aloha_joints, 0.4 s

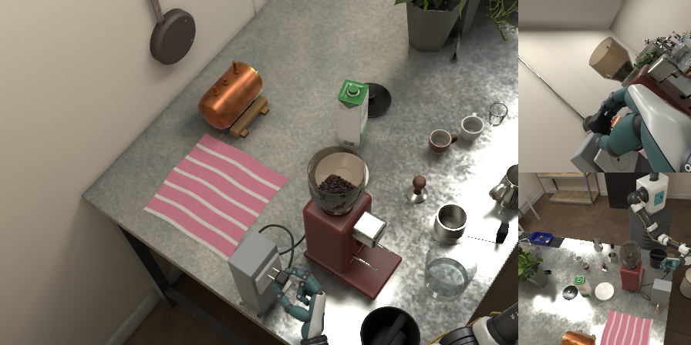R joints 37 -11 73 63 84 -27, 592 -318 266, 63 -75 17, -76 -58 29, 26, tips 14 25 124, 23 68 125, 6 64 125, -10 43 56, -22 42 51. Torso joints 420. Camera 570 232 1629, 3 -52 -85, -99 13 -11
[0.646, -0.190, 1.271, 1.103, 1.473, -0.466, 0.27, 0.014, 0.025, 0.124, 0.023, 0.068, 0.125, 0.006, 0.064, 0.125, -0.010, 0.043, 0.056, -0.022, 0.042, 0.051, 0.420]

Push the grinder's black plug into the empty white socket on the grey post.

[0.677, -0.155, 1.124, 1.275, 1.611, -0.427, 0.12, 0.019, 0.052, 0.115, 0.022, 0.055, 0.121, 0.006, 0.051, 0.120, -0.011, 0.042, 0.056, -0.022, 0.042, 0.051, 0.420]
